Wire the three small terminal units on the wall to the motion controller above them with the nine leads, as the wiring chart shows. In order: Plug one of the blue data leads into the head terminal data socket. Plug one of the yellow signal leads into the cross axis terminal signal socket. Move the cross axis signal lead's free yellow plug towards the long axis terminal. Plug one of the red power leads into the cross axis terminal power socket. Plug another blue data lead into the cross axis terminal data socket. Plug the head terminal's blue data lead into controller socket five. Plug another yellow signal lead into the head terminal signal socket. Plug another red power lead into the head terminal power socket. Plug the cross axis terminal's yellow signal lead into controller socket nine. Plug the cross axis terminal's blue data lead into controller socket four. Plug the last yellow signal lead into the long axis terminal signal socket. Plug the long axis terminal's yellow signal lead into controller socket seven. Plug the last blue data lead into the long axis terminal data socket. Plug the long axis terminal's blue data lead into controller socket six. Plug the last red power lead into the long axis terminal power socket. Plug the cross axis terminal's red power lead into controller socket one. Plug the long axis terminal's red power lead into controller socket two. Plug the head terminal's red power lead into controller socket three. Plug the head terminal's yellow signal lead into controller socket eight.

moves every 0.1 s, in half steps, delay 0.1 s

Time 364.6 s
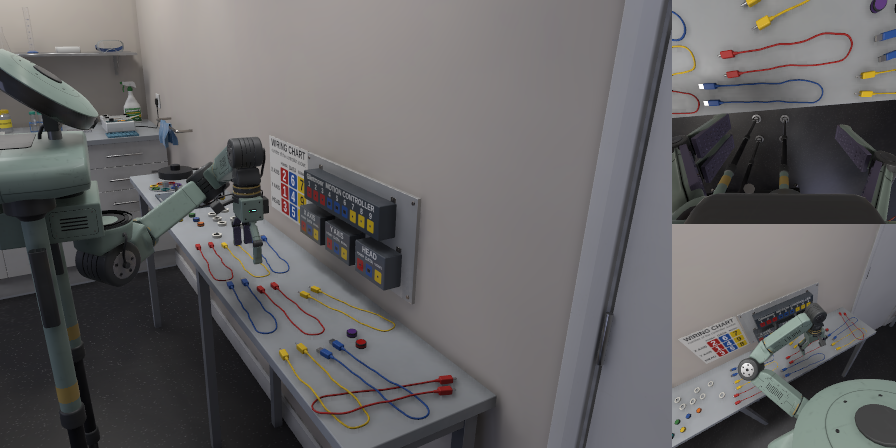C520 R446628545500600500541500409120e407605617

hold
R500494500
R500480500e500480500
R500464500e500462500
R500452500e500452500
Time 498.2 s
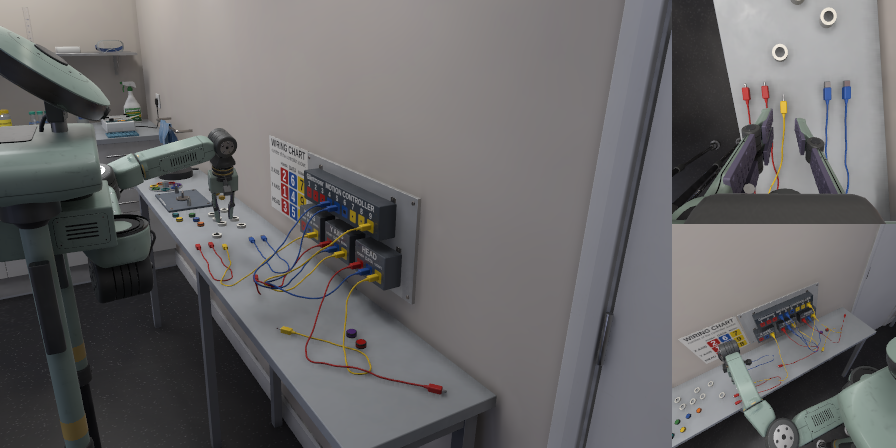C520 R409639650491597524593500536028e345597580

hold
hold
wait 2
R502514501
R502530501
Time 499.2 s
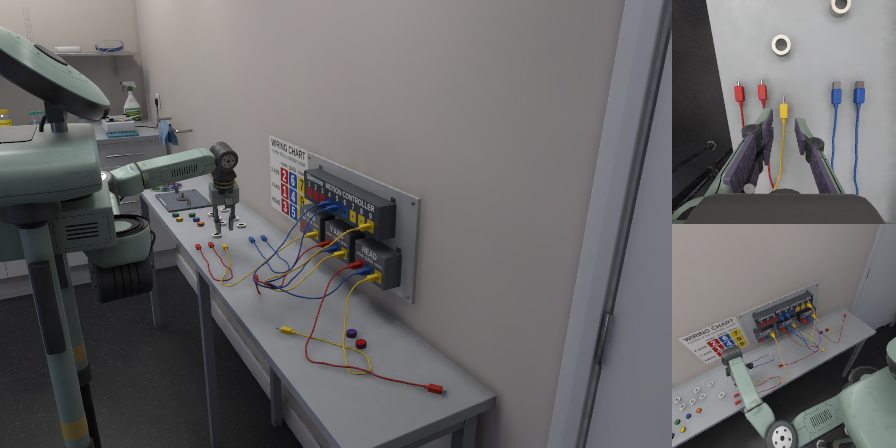C520 R409651650490597524593500538028e344603581

R500554500
R500542500
R500530500
R500518500
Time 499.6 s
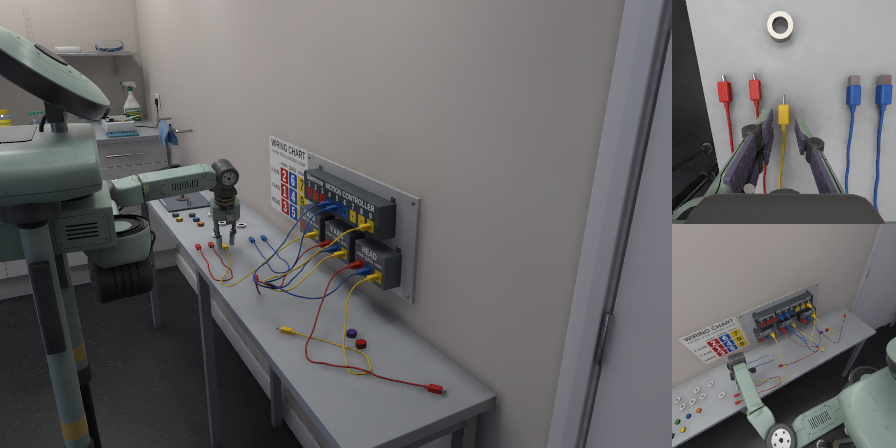C520 R409662650490597524593500538028e343608581

R500508500
hold
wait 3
R500502500500500500472
hold
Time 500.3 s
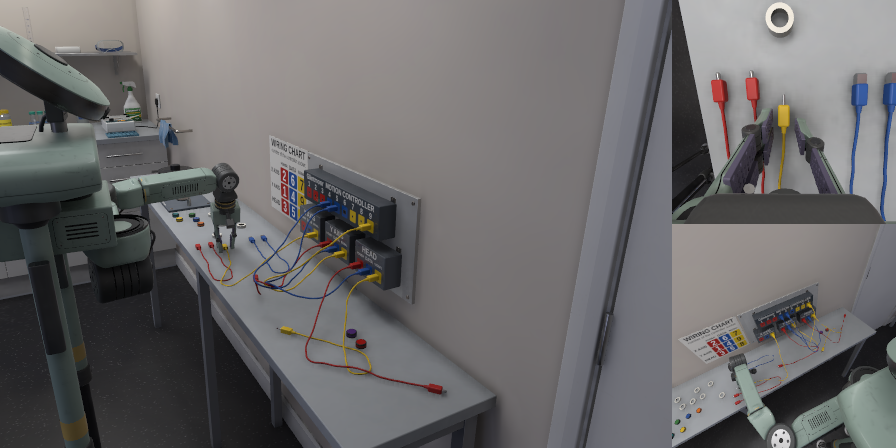C520 R409665650490597524593500538028e343609582

hold
hold
hold
hold
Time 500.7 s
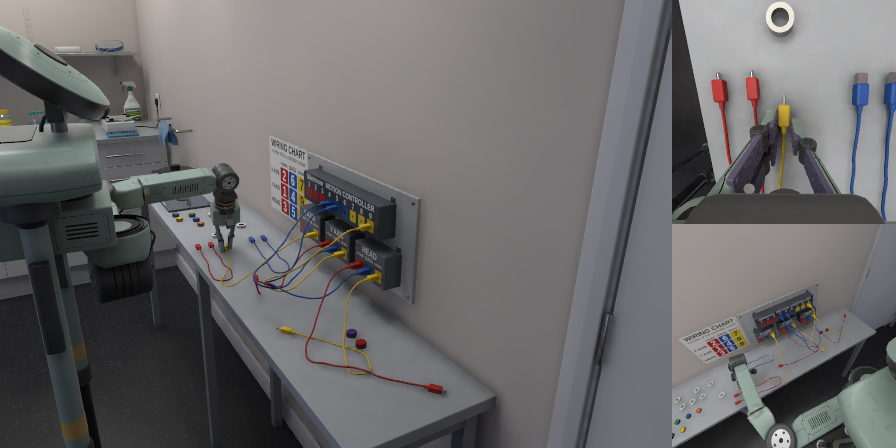C520 R409665650490597524593500538015e343609582

hold
hold
hold
hold
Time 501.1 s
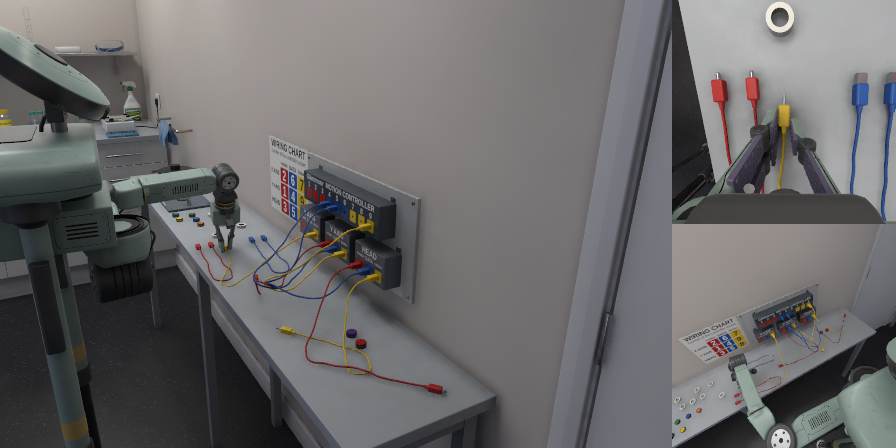C520 R409665650490597524593500538014e343609582

R500482500
R501460498500502500500
R503426490500508500500
R505402480500516500500
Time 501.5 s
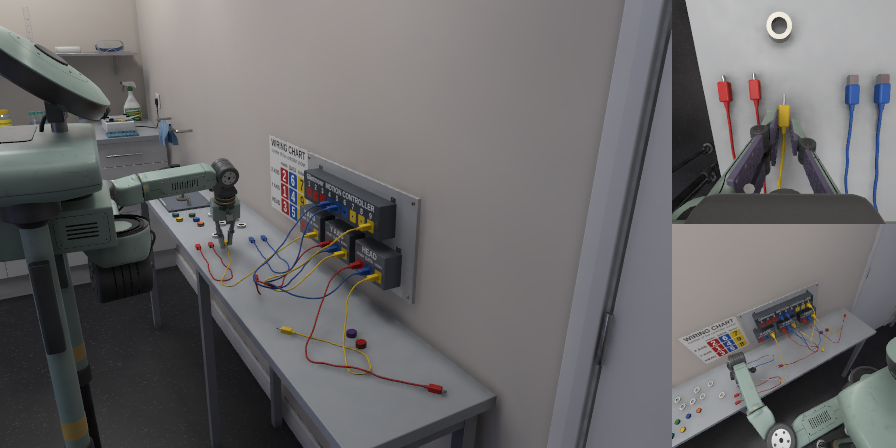C520 R409659650491597524593500537014e343607581

R509382468502526501500
R512380458502532501500
R518382448502538501500
R523384439503542502500
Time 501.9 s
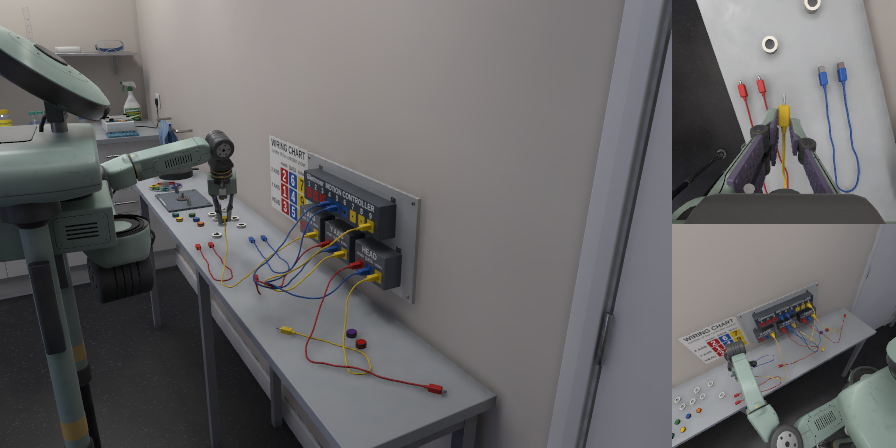C520 R411635643495596527598500518014e341597578

R528390429506544501500
R533400420509544500500
R540410408514544499500
R544420401515544497500
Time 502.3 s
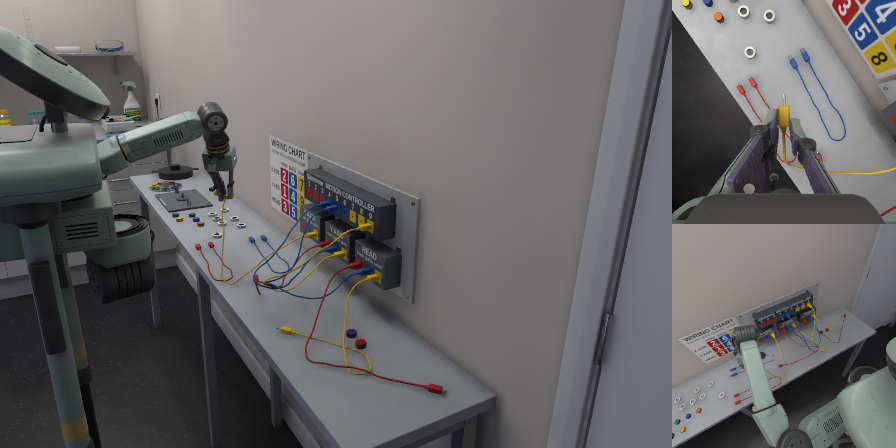C520 R417613628504594533599500487014e338587572

R548428398516544495500e487492486
R549432397516544493500e497508501
R551440396514542492500e505508507
R558448393514540492500
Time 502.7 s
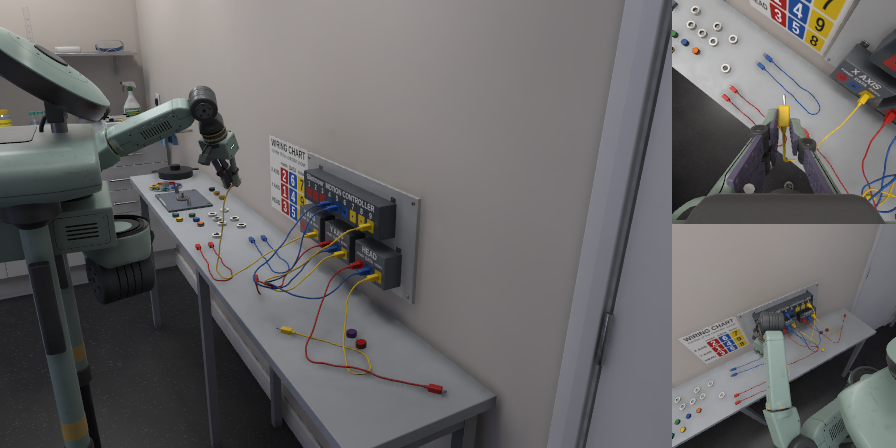C520 R427598606519589542590500457014e336585569

R564462389511538492500
R569474390506536494500
R574484388503536495500e552492529
R577494392502532497500e570496539
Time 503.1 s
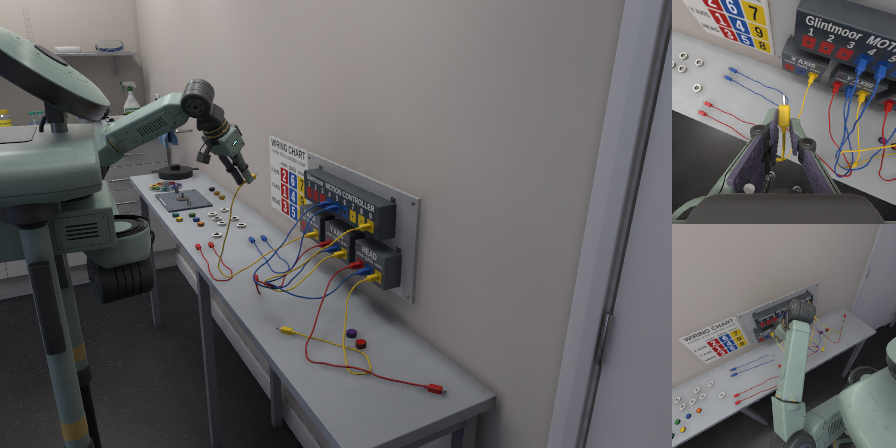C520 R440590584534585541576501435014e340583571

R580502394499530497500e592504549
R584508398497530501500e609500547
R594518406491528509500e629492540
R599530418486524517500e631480523
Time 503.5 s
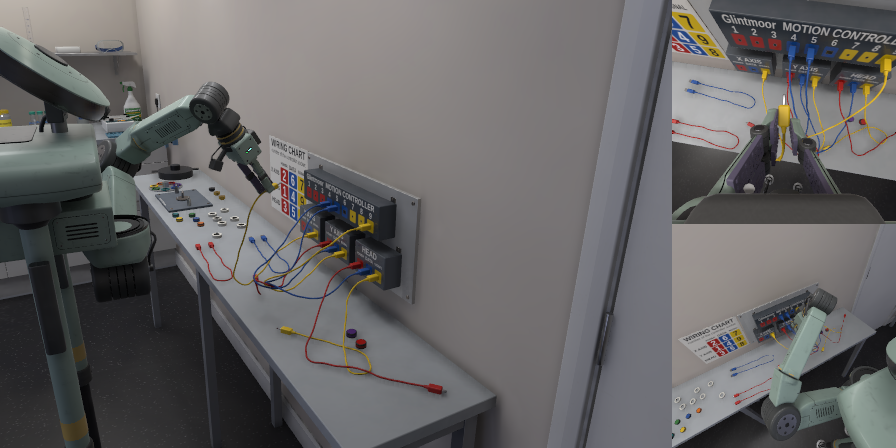C520 R457591562542585533560501420014e358582579

R605546440482518524500e631476507
R606556458481512530500
R600554485483508527500
R588544506488504516500
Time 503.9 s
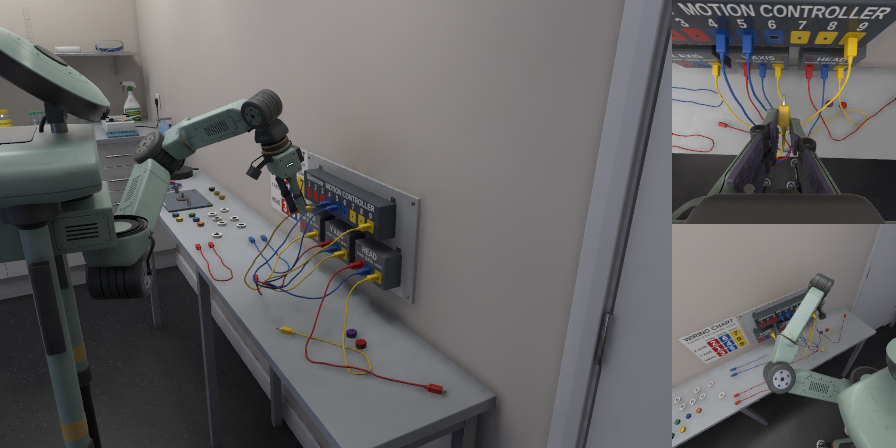C520 R478601550527595517551501414014e385577581

R575530521493502508500
R558518528
R543508526
R528504520
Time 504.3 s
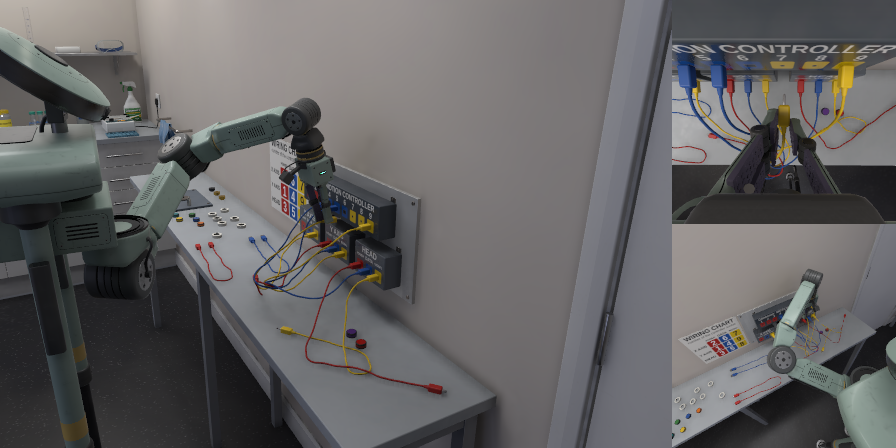C520 R492606554521597512549500413014e401578580

R515500511
hold
hold
hold
hold
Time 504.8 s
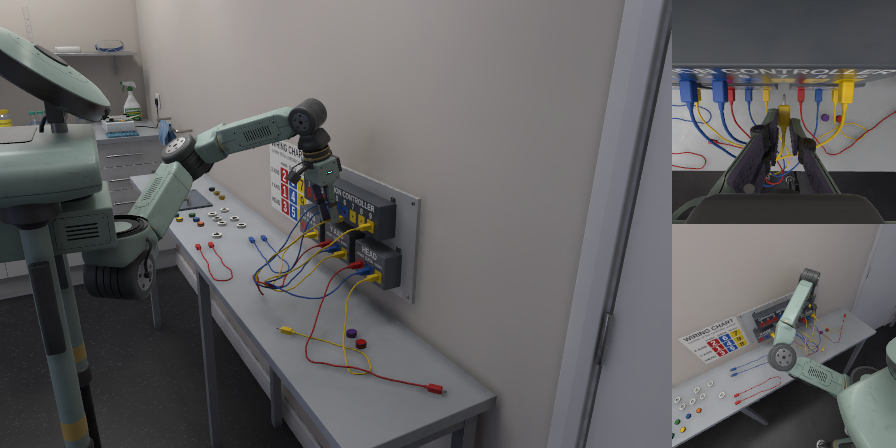C520 R495606556522597513549500413014e403578580

R504502505
R510502510501498498500
R515502511
R516500509
R514498508
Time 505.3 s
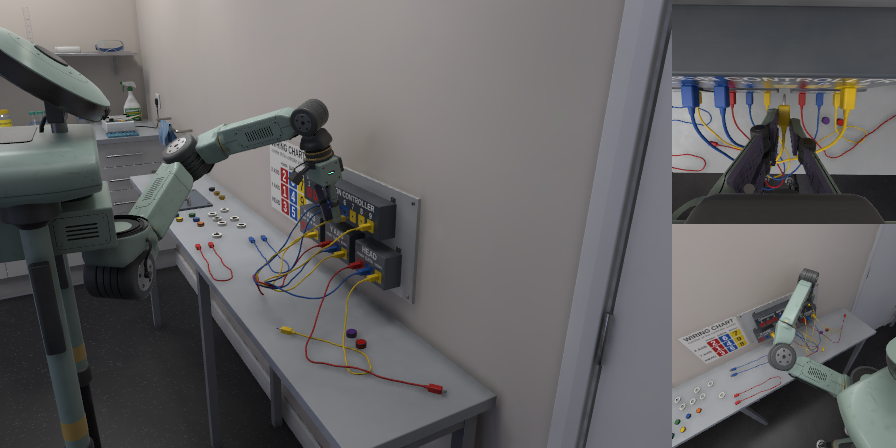C520 R497607558523596513550500413014e404579580

R512498507
R508500507
R504500505
R503500504
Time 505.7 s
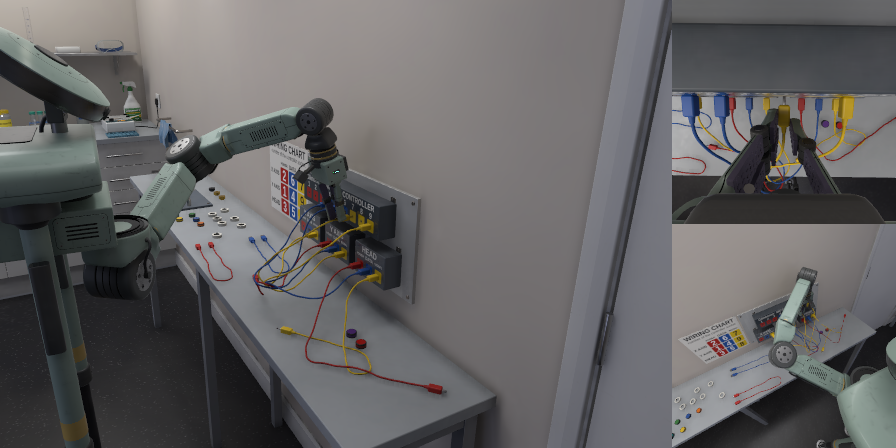C520 R499606559523597513550500413014e406579580

hold
hold
R512502507
R521502512502498497500
R519502511
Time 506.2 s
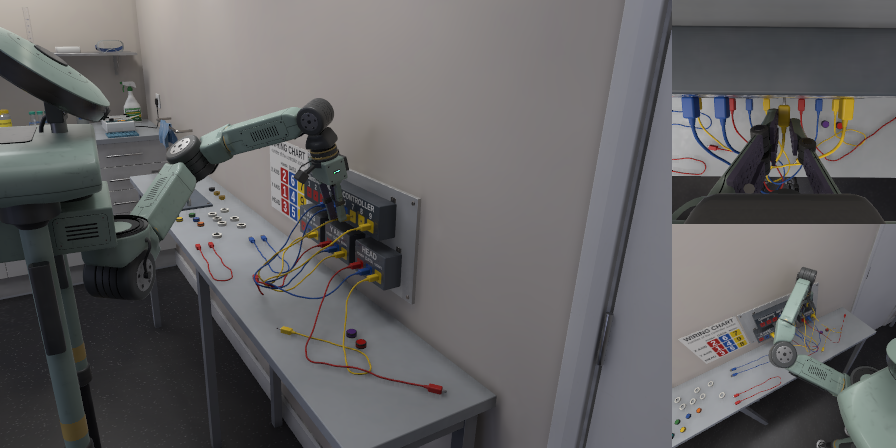C520 R500606559522597513550500413014e407579580

R515502511
R509502508502500497500
hold
hold
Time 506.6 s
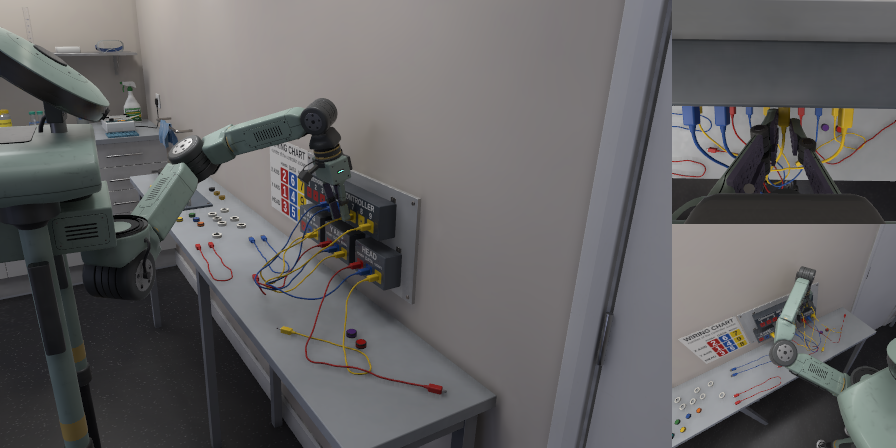C520 R502606560523596513550500414014e408579579

R502500501501500498500
R497500501500500500500
R496500500
hold
hold
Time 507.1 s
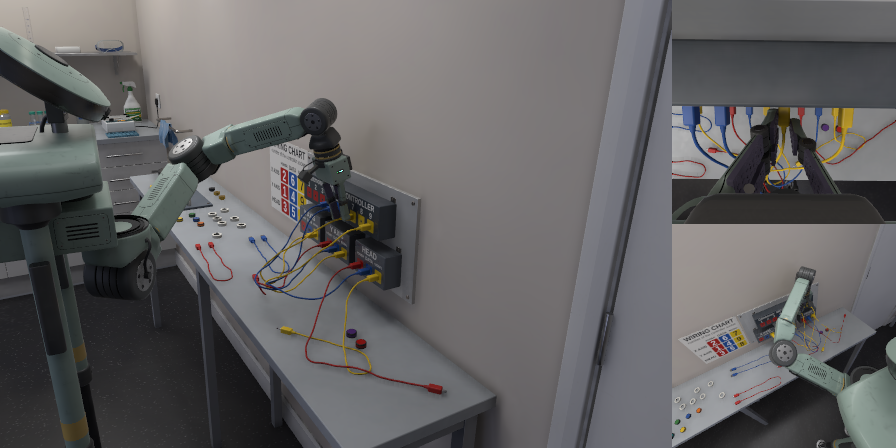C520 R502606560523596513550500413014e407579580

R497500498500500500514
hold
hold
hold
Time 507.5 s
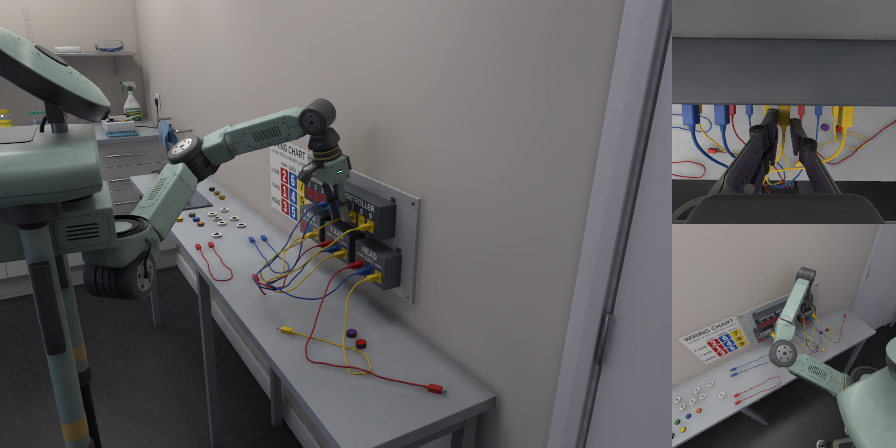C520 R501606560523596513550500413018e407579580

hold
hold
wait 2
R497484498
R487466495500498500500
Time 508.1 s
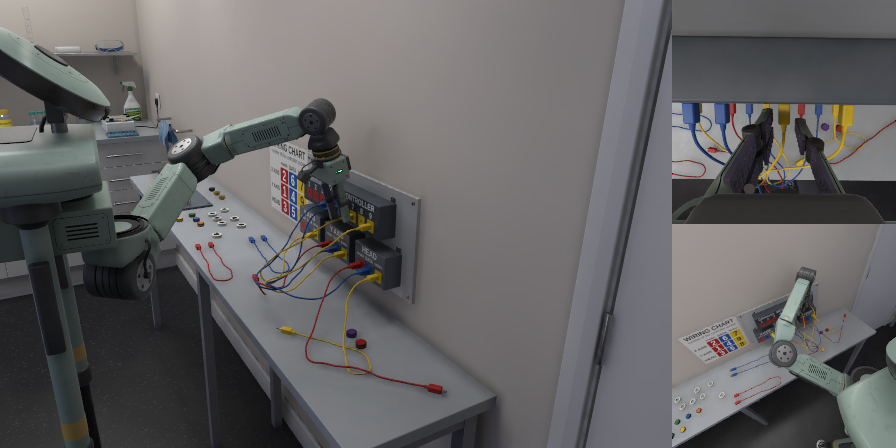C520 R501606560523596513550500413028e407579580

R461450483504496493500e474490501
R432446478509494484500e448502515
R401464497513484480500e408508522
R383488524514474478500
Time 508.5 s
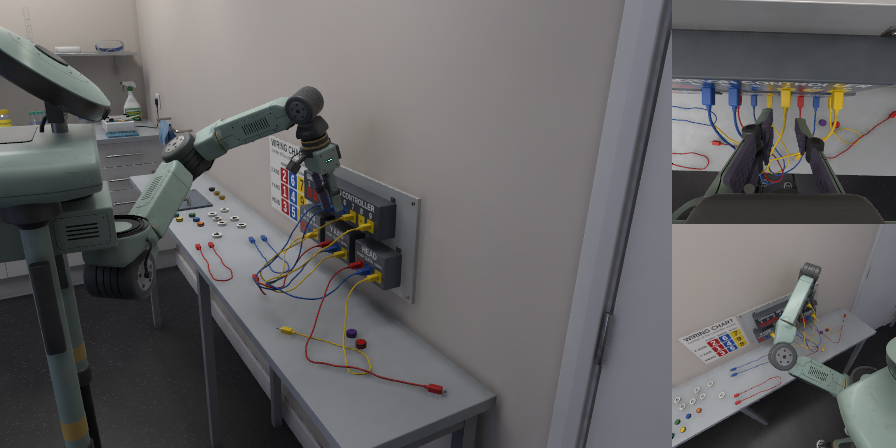C520 R494598557528595517552500415028e402577580

R380502543516468479500
R381504553514464483500
R388508565513462489500
R399512578508462493500e386514482
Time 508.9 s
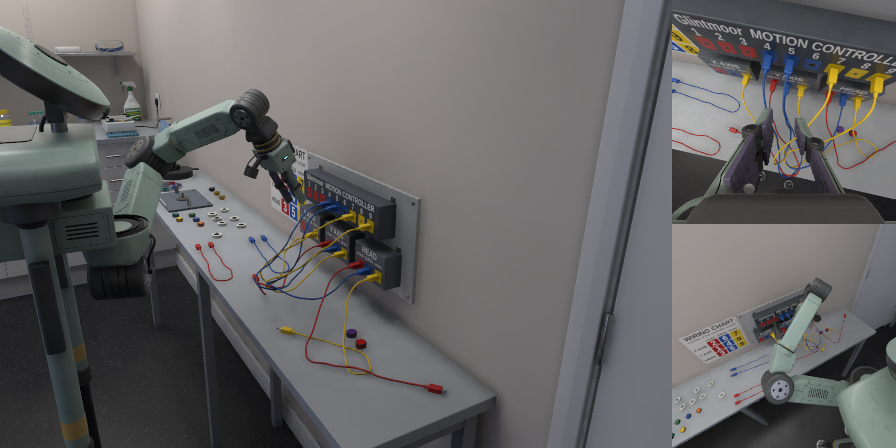C520 R470596564537587534569500427028e376581583

R416516593505462498500
R431520606502462501500
R453528616496464503500
R468534622493464505500
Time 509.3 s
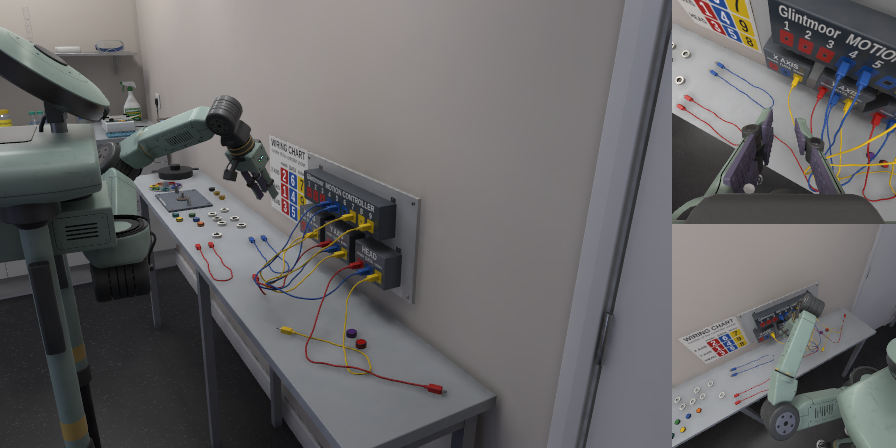C520 R452599582529584547585500448028e356585580

R477536627490466506500
R482536625490466506500
R484538626489468503500
R485538625489468503500
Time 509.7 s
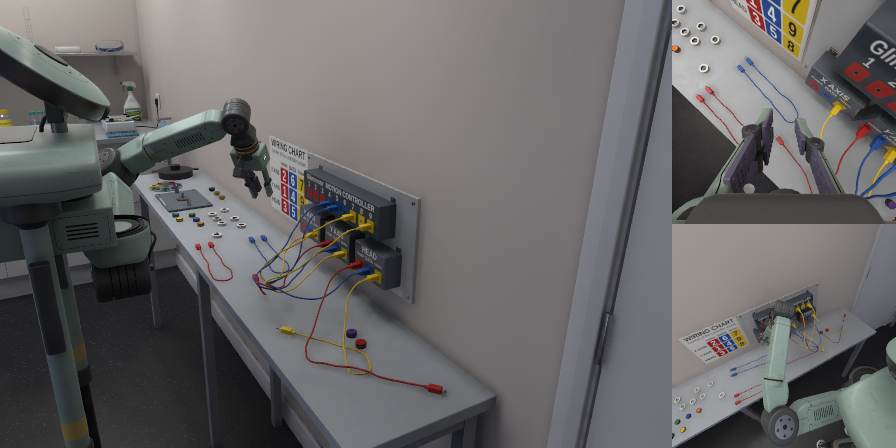C520 R446606608514588546596500470028e354588581

R485538625487468502500
R486540627487468502500
R485544629488468500500
R484546626488468500500
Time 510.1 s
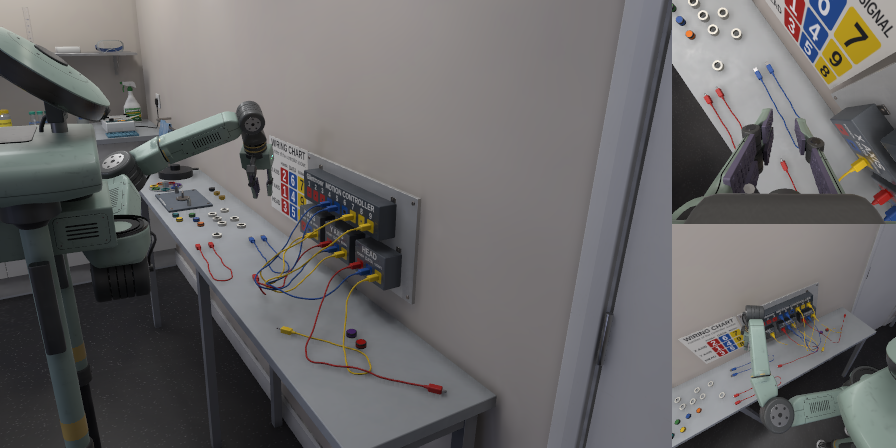C520 R443614633503592538600500493028e361590584

R484552619489468499500
R488558608491468500500
R490566588494468499500
R493570570496470500500
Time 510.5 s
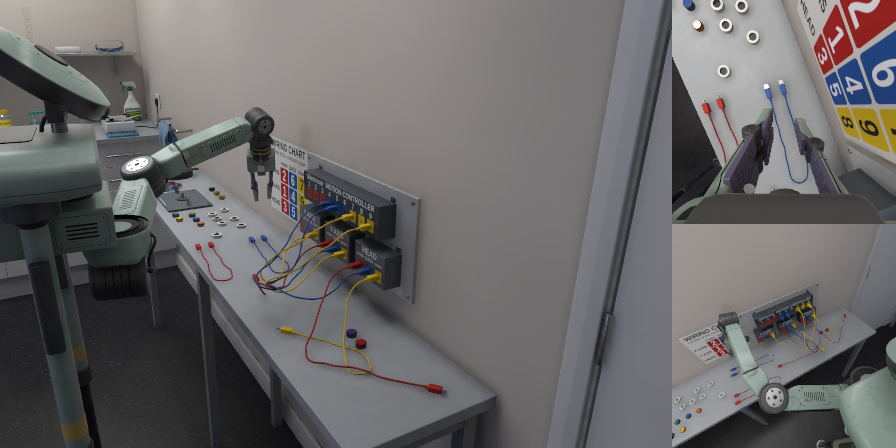C520 R440624658496596529599500516028e374595588

R496566548498476499500
R500554530499482497500
R499542518501488498500
R499528513500492500500
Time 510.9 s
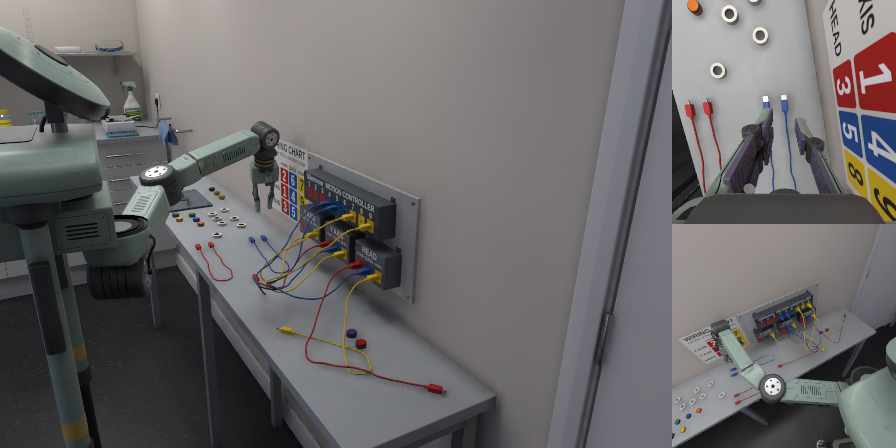C520 R438637668492597524594500533028e382600591

R501514507500496500500
hold
hold
hold
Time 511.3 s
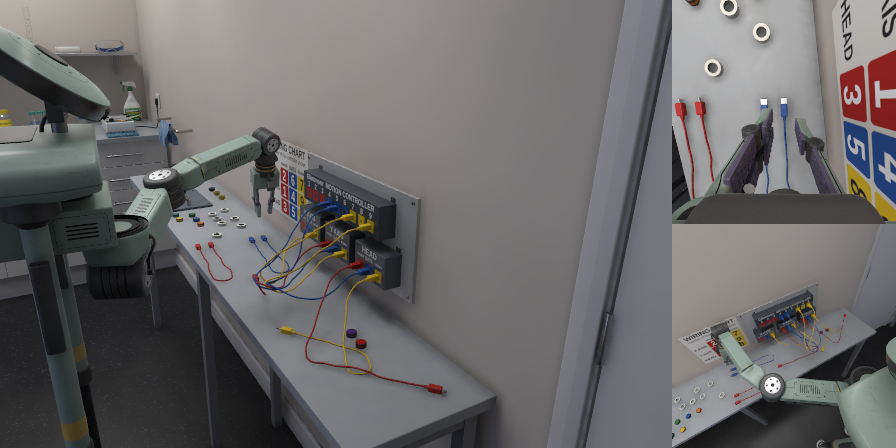C520 R438641670491597524593500537028e384602591

hold
R503514499500498500500
R503530499500496500500
R503554499500494500500
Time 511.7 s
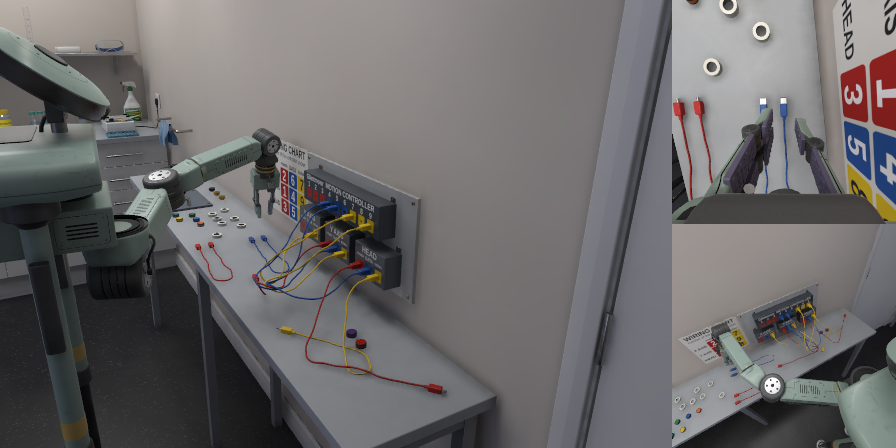C520 R438643670491597524593500538028e383603591

R500570500e489542508
R500574500500498500500
R500566500
R500554500
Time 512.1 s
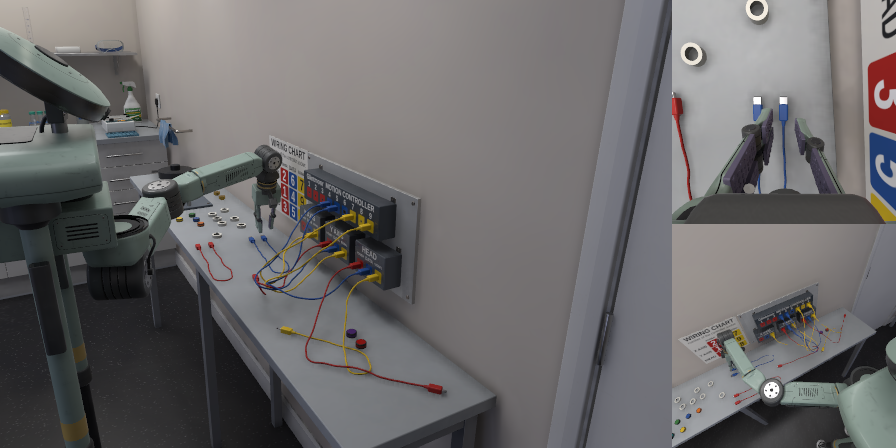C520 R439656670490597524592500540028e382610592

R500542500
R500528500
R500518500
R500508500
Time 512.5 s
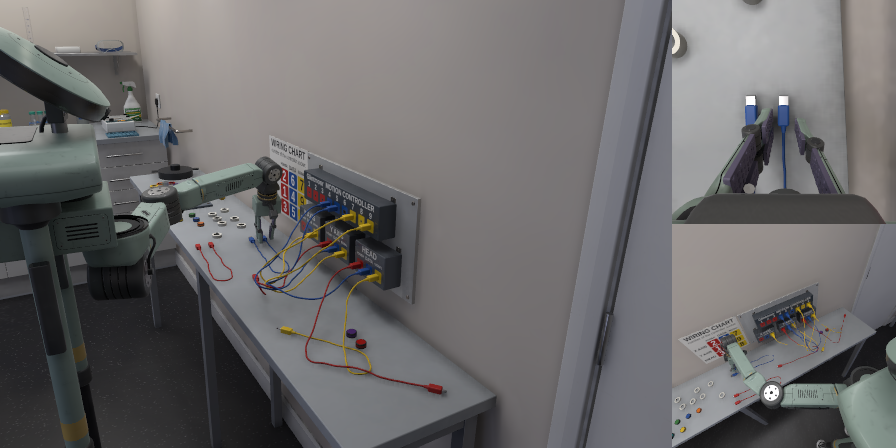C520 R439664670490597524592500540028e380614593

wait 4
R500502500500500500472
hold
hold
hold
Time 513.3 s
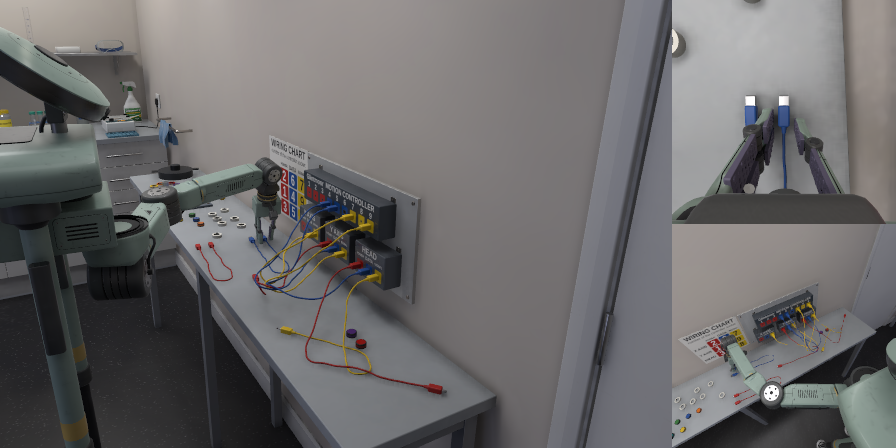C520 R438665670490597524592500540023e380615593

R500502500
hold
hold
hold
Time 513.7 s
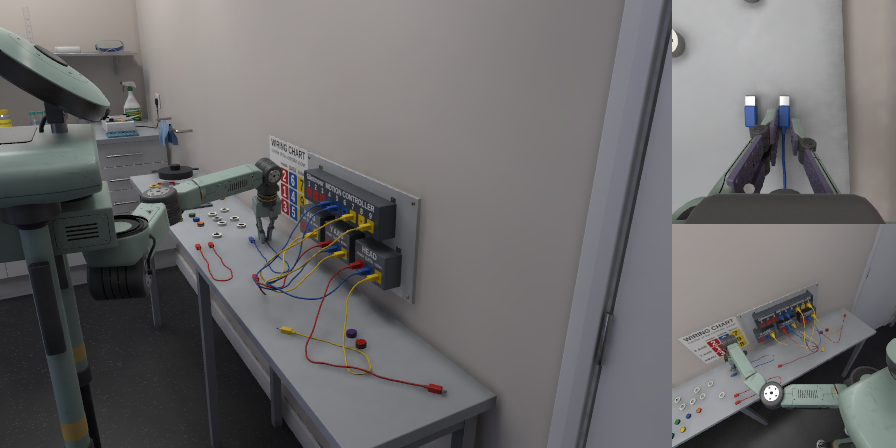C520 R438665670490597524592500540014e380615593

hold
hold
R500484500
R500464500
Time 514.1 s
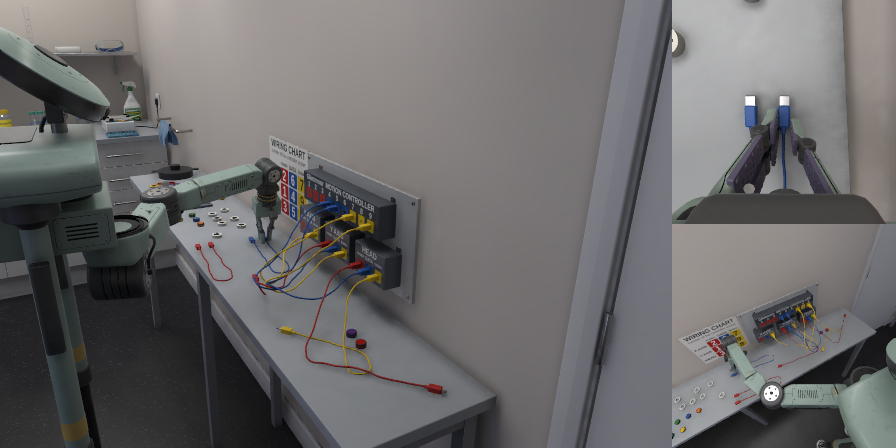C520 R438665670490597524592500540014e380615593

R498430495500506500500
R495406488500516500500
R489386475500528500500
R484380463500538500500
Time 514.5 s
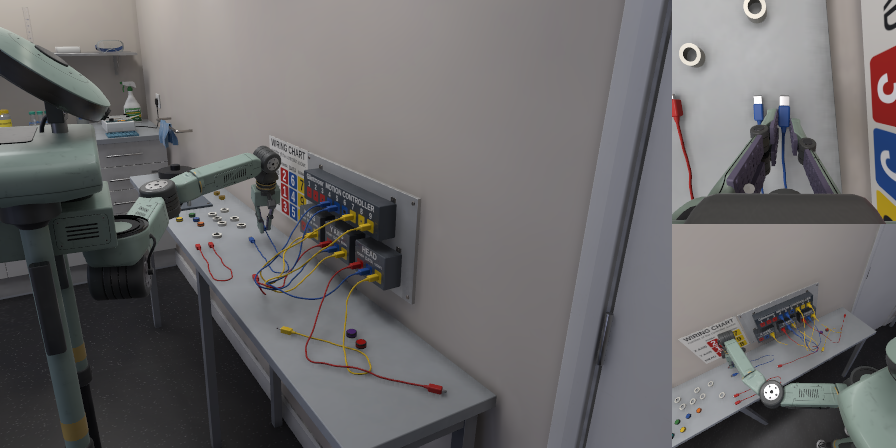C520 R438652669491597524594500535014e379609592

R482384446502546501500
R478392433502550501500e436458480
R477404418502550501500e430468477
R477410407502552501500
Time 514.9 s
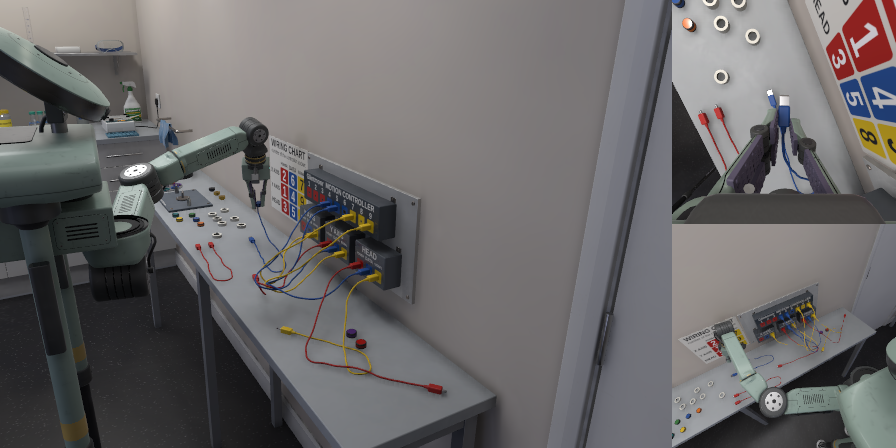C520 R435629659499596528600500506014e368598588

R478422400502552501500
R483432394500552500500
R494452384498556499500e442488472
R507478380497558501500e449486472
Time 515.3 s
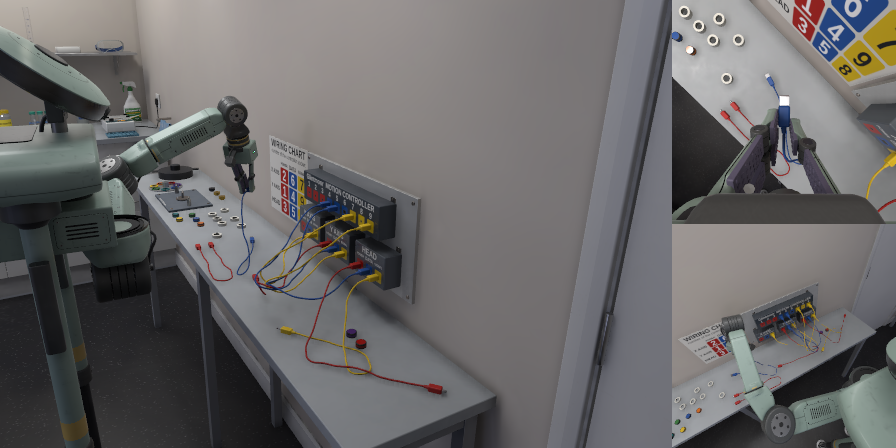C520 R430611638509595529595500469014e353593582

R522510379496560503500e462502481
R537536385494558503500e482524499
R554560400491554504500
R564572419494548503500
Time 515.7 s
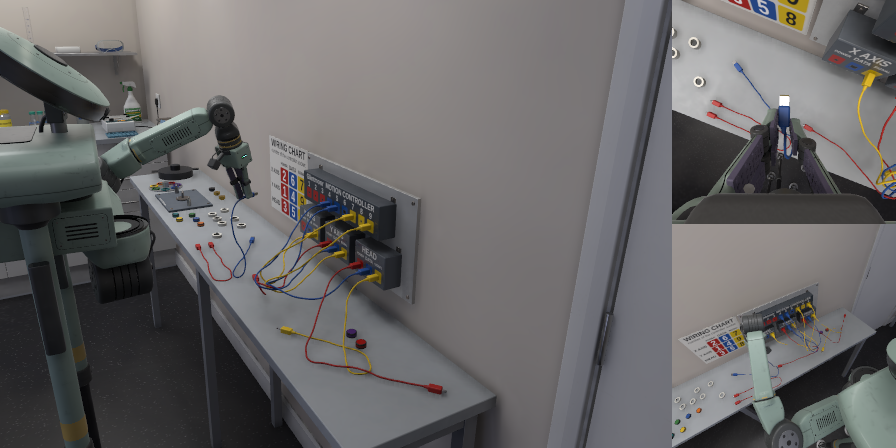C520 R434612614519596523575501433014e345593578

R574582445496538503500
R580582472497528501500
R582570498498518499500
R575550517499508497500
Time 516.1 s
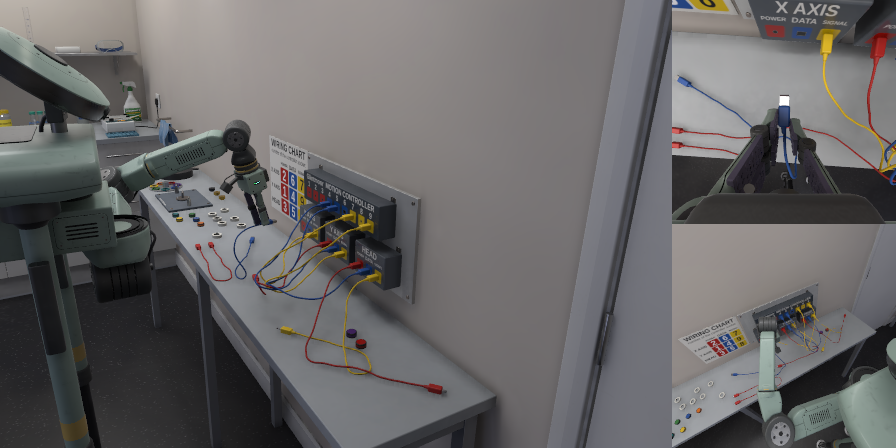C520 R449627602521597514553501415014e352601584

R563528526501502498500
R552516527
R538506522
R525502516
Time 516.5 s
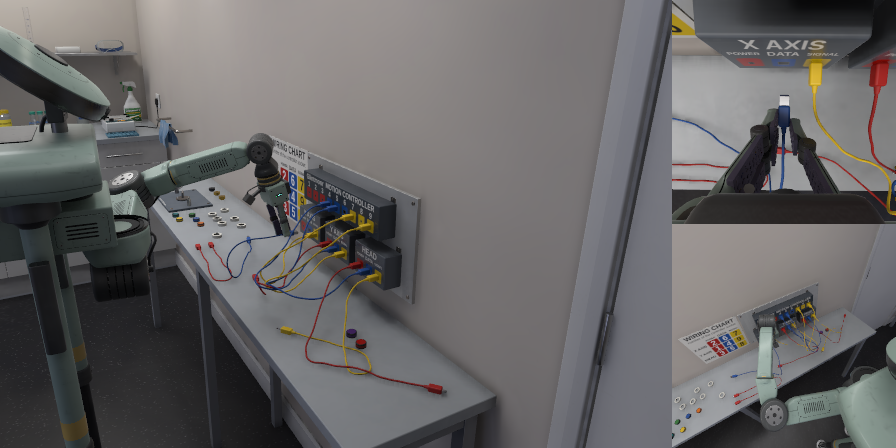C520 R462635606522597513550500413014e363604589

R513498510
hold
hold
hold
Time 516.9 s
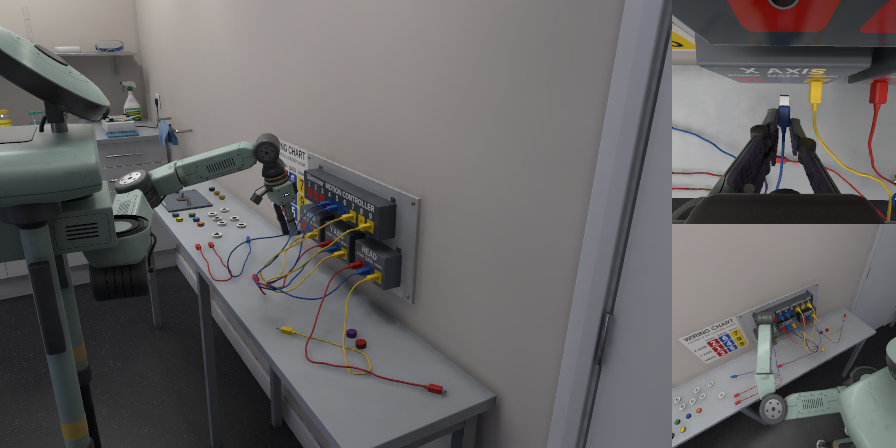C520 R466635608522597513550500413014e366604590

hold
R509500505
R516500509
R519500511
R516500509498500499500
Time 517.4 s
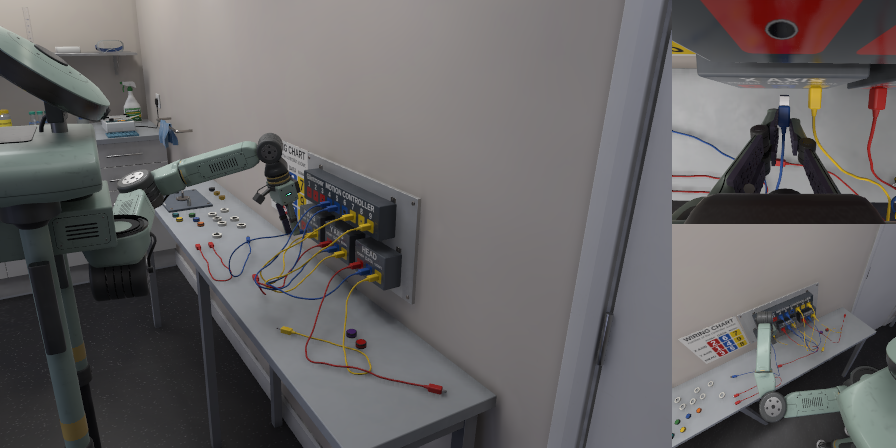C520 R468635609522597513550500413014e368604590

R514500508
R510500506
R507500504
R507500504
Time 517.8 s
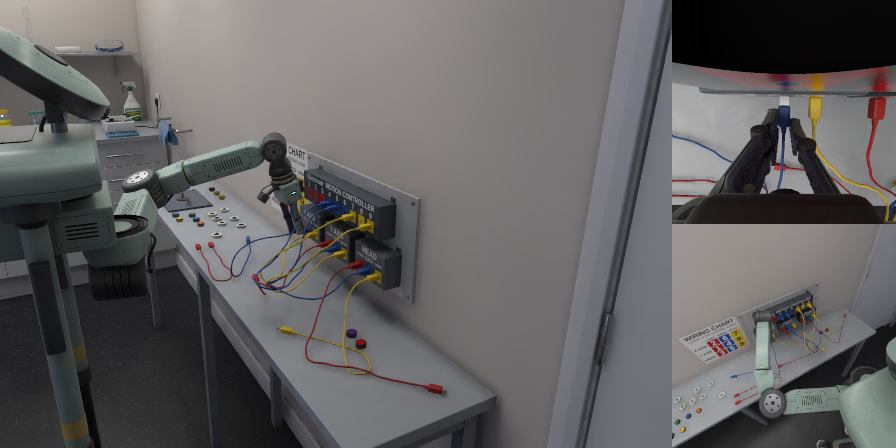C520 R470635611522597512550499413014e371604590

hold
hold
hold
R512502507504500497500
R519502511
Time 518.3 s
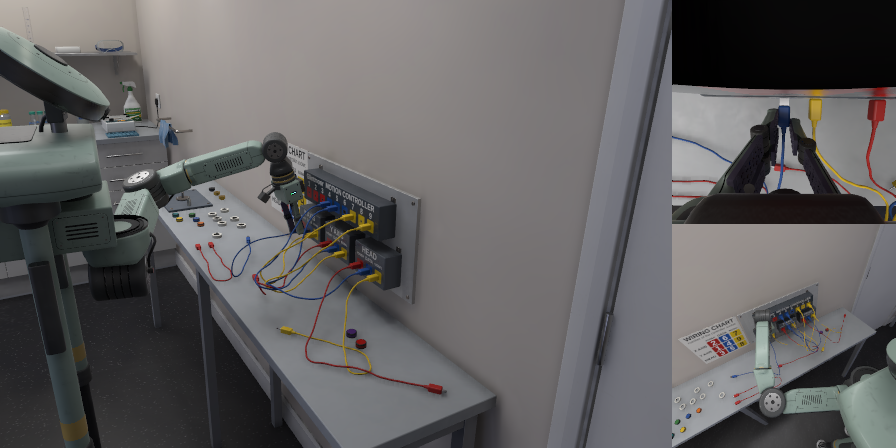C520 R470635611522597512550499413014e372603590

R518502508502500497500
R517502507
R510502506
hold
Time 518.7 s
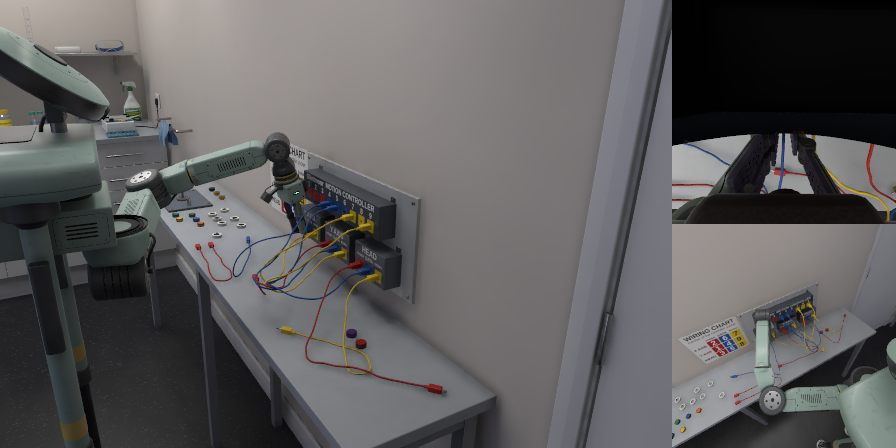C520 R472635612523597513550500413014e373603591

hold
R503502502501502498500
R498500499
R497500498500500500500
hold
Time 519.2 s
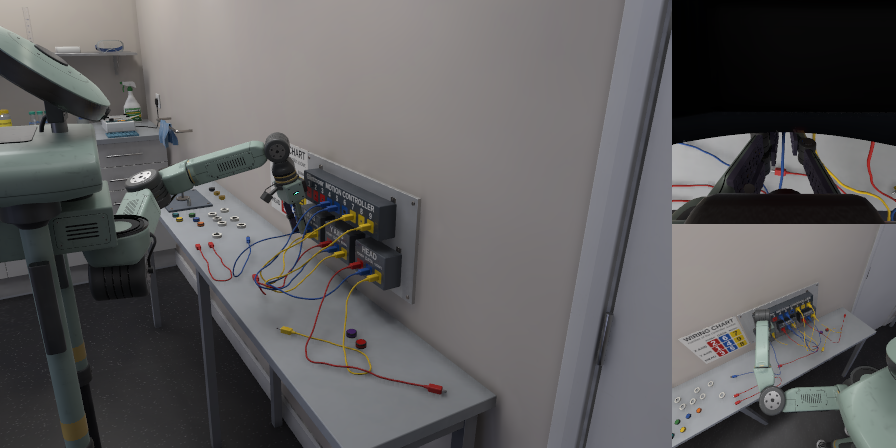C520 R472635612523596513550500413014e373603591

hold
R499500497500500500514
hold
hold
hold
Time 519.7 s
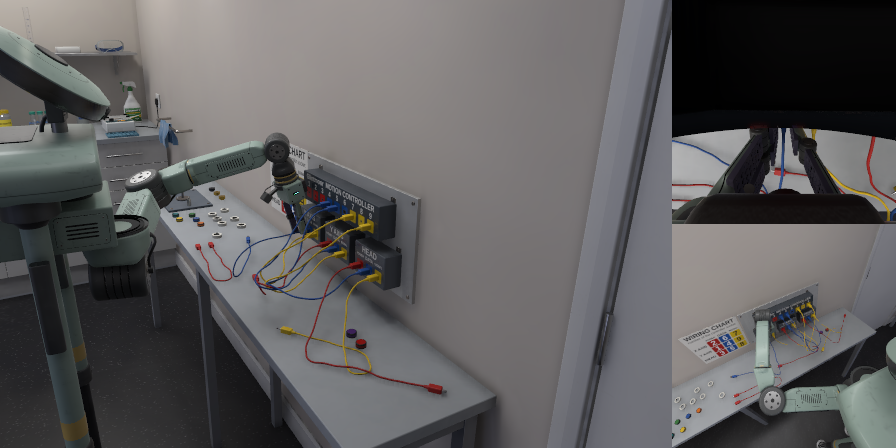C520 R472635612523596513550500413017e373603591

hold
hold
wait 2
R495484497
R485464494
